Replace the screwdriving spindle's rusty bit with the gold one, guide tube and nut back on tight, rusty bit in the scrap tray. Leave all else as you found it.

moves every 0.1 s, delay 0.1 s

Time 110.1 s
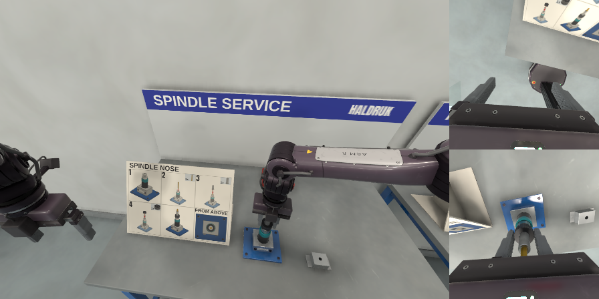C537 R535644333500600500594500467037e593548297 L405605303500600500600500503110e384508234

R501499498500554501500e497496501
R501499498500554501500
R501499498500554500500e499501501
R501499498500554500500e499499501
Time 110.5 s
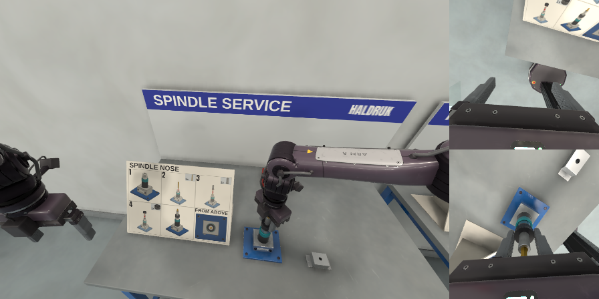C537 R535644333500600500539500408037e594548297 L405605303500600500600500503110e385508234

R501499498500554500500e499502501
R501499498500554500500e498499501
R501499498500554500500
R501499498500553500500e499501501
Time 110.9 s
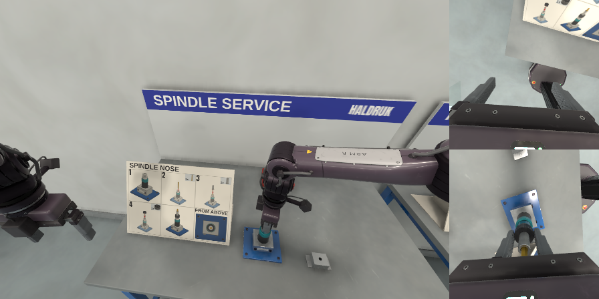C537 R535644333500600500458500409037e593548297 L405605303500600500600500503110e384508234

R501499498500553500500e498496501
R501499498500554500500
R501499498500542500500
R501499498500519500500
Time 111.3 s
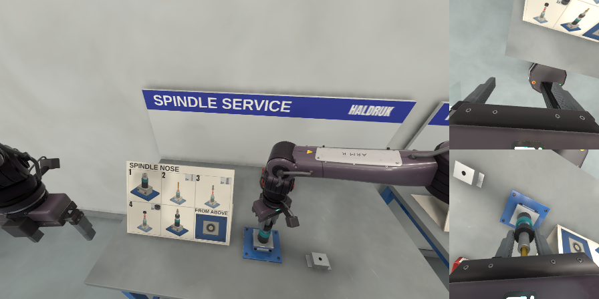C537 R535645333500600500405500468037e594549297 L405605303500600500600500503110e384508234

hold
R501499498501501500500
hold
R501499498500499500500
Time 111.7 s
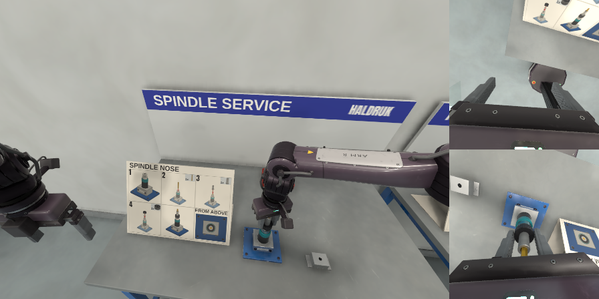C537 R535645333500600500403500478037e594550297 L405605303500600500600500503110e384508234

hold
hold
R501499498500499500515
R501499498500500500508
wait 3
R501499499500499500500
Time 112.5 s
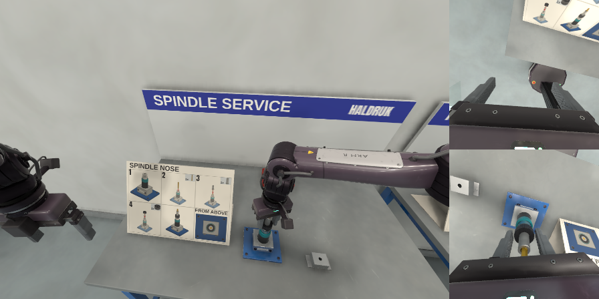C537 R535645332500600500403500477045e594550297 L405605303500600500600500503110e384508234

R501500500500487500500e496496502
R501500500500465500500
R500499500500451500500e494489502
R500499498500447500500
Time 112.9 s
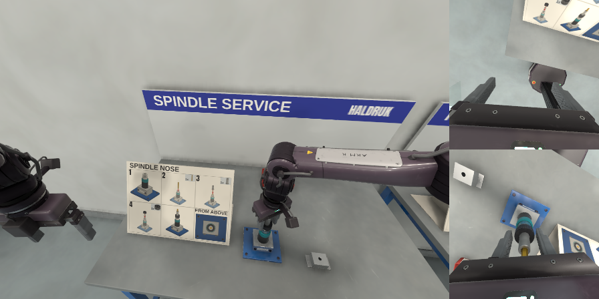C537 R535645333500600500412500453045e594549297 L405605303500600500600500503110e384508235

R501499499500446500500
R501499498500446500500e495489501
R501499499501446500500
R501499499501446500500
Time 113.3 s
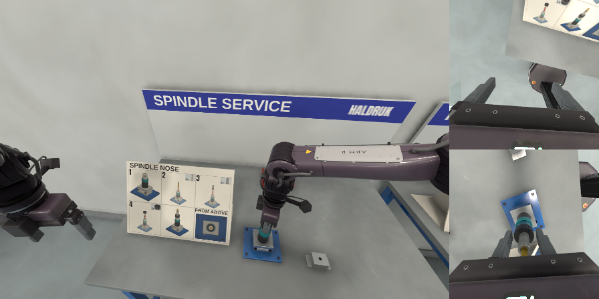C537 R535645333500600500475500403045e592544297 L405605303500600500600500503110e384508235

R501500499500446500500e494490501
R501500499500447500500
R501499499500447500500
R501499499500446500500
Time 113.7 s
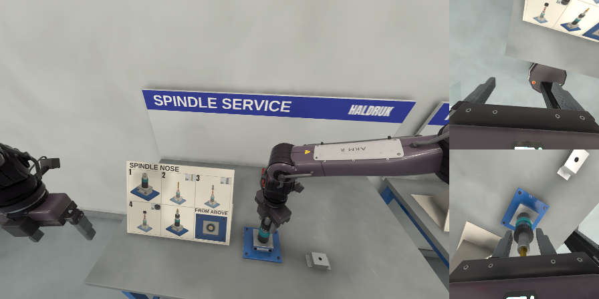C537 R535645333500600500555500416045e590539297 L405605303500600500600500503110e384508234

R500499499501446500500e496496501
R500500498501446500500e498500501
R501500499500446500500e499501501
R501499499500446500500e499501501
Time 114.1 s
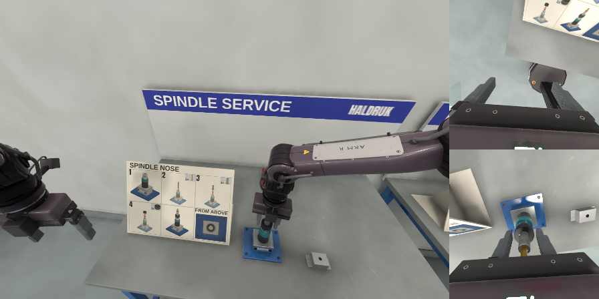C537 R535645333500600500599500485045e589537297 L405605303500600500600500503110e385508234

R501499499500447500500e499502501
R501500499500447500500
R501500499500446500500e499501501
R501499499501446500500
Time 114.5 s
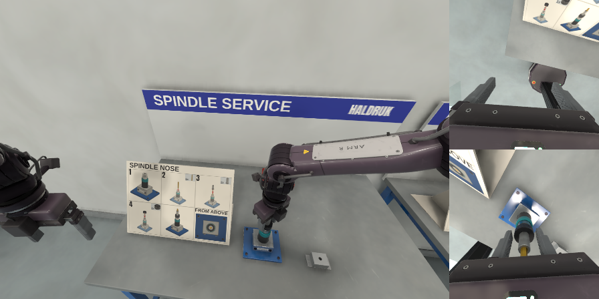C537 R535645333500600500578500563045e588536298 L405605303500600500600500503110e384508234

R501499499501446500500e500502501
R501499499500446500500
R501500499500446500500e499503501
R501499499500446500500
